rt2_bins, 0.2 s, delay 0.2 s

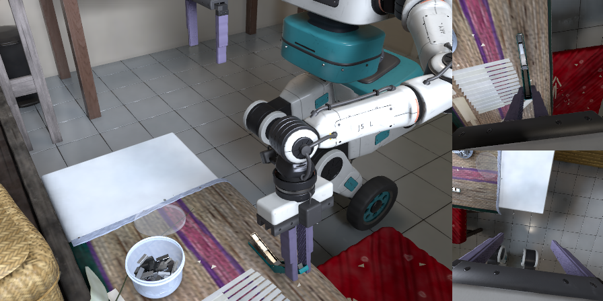R 409 -75 267, 0 0 -100, 0 -100 0, 128. L 545 463 61, 0 20 -98, -100 0 0, 20. Camera 908 782 662, -44 -68 -59, -84 55 0

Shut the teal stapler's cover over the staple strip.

0 128 128 128 128 128 128 0 129 119 134 170 129 128 227
